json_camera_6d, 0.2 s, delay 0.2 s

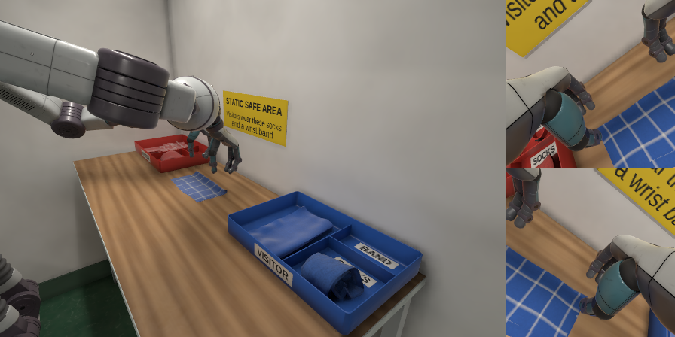R -121 -2 1056, -16 96 23, 74 -4 67, 42, tips 21 27 153, 30 89 155, 5 90 154. L -236 -65 1202, -18 95 25, -83 -1 -56, 42, tips 21 -27 153, 30 -89 155, 5 -89 155. Base. Camera 477, 1 -93 -36
{"right": {"position": [-0.121, -0.002, 1.056], "rotation": [-0.649, -0.281, 0.707, 0.743, -0.036, 0.668], "gripper": 0.042, "thumb": [0.021, 0.027, 0.153], "index": [0.030, 0.089, 0.155], "middle": [0.005, 0.090, 0.154]}, "left": {"position": [-0.236, -0.065, 1.202], "rotation": [0.526, 0.311, -0.791, -0.830, -0.015, -0.558], "gripper": 0.042, "thumb": [0.021, -0.027, 0.153], "index": [0.030, -0.089, 0.155], "middle": [0.005, -0.089, 0.155]}, "base": [0.000, 0.000, 0.000]}

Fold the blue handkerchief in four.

{"right": {"position": [-0.121, -0.006, 1.054], "rotation": [-0.649, -0.281, 0.707, 0.748, -0.066, 0.661], "gripper": 0.042, "thumb": [0.021, 0.026, 0.153], "index": [0.030, 0.090, 0.154], "middle": [0.005, 0.090, 0.154]}, "left": {"position": [-0.236, -0.071, 1.200], "rotation": [0.526, 0.308, -0.792, -0.835, 0.011, -0.550], "gripper": 0.042, "thumb": [0.021, -0.026, 0.153], "index": [0.030, -0.089, 0.155], "middle": [0.006, -0.089, 0.155]}, "base": [0.000, 0.000, 0.000]}
